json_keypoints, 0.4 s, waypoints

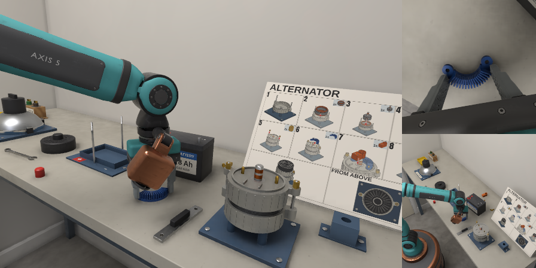R 530 -153 20, 0 -1 -100, 93 -37 0, 70. Base. Camera 214 -583 318, 71 65 -29, 69 -72 5
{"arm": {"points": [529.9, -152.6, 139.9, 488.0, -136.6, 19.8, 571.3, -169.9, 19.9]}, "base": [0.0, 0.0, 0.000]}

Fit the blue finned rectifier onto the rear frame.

{"arm": {"points": [529.8, -153.0, 158.6, 492.0, -140.6, 38.7, 566.7, -166.7, 38.6]}}
